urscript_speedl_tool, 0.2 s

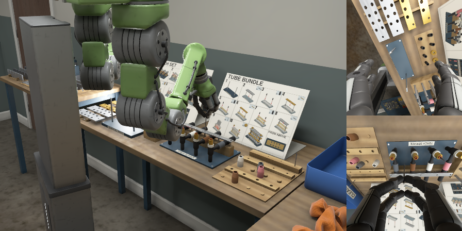R 136 475 1288, 25 94 25, -71 0 70, 0, tips 18 -8 147, 18 7 147, -18 7 146, -18 -7 146. L -258 460 1661, 0 100 0, 92 0 40, 126, tips 18 74 147, 18 -74 147, -18 -74 147, -18 74 147. Base. Camera 1529, 0 35 93, 100 0 0

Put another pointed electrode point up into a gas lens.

speedl(in_tool([0.046, 0.058, 0.023, 0.00, 0.00, 0.00]), a=5) # right
rq_move(255) # right
set_thumb([0.000, 0.000, 0.000]) # right
set_index([0.000, 0.000, 0.000]) # right
set_middle([0.000, 0.000, 0.000]) # right
set_ring([0.000, 0.000, 0.000]) # right
speedl(in_tool([0.000, 0.000, 0.000, 0.00, 0.00, 0.00]), a=5) # left
rq_move(0) # left
set_thumb([0.000, 0.000, 0.000]) # left
set_index([0.000, 0.000, 0.000]) # left
set_middle([0.000, 0.000, 0.000]) # left
set_ring([0.000, 0.000, 0.000]) # left
set_base([0.000, 0.000, 0.00])
